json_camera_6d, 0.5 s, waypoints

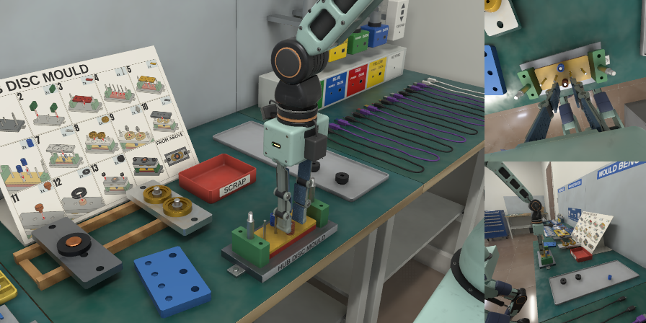R 87 94 872, 0 89 46, 71 -33 62, 28. Base. Camera 561, 0 -89 -46
{"arm": {"position": [0.087, 0.094, 0.872], "rotation": [-0.704, -0.324, 0.632, 0.710, -0.326, 0.625], "gripper": 0.028}, "base": [0.000, 0.000, 0.000]}

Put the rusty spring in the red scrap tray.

{"arm": {"position": [0.087, 0.095, 0.872], "rotation": [-0.705, -0.324, 0.631, 0.710, -0.326, 0.625], "gripper": 0.007}, "base": [0.000, 0.000, 0.000]}
